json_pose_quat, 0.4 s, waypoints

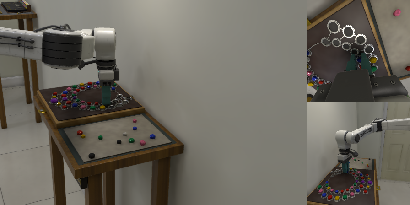R 829 -86 43, 0 1 -100, -49 -87 -1, 17. Base. Camera 108 -1163 600, 61 69 -40, 76 -65 4
{"arm": {"position": [0.829, -0.086, 0.043], "rotation": [0.003, -0.968, 0.253, 0.001], "gripper": 0.017}, "base": [0.000, 0.000, 0.000]}

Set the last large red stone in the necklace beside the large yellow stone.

{"arm": {"position": [0.822, -0.090, 0.057], "rotation": [0.003, -0.973, 0.229, 0.001]}}
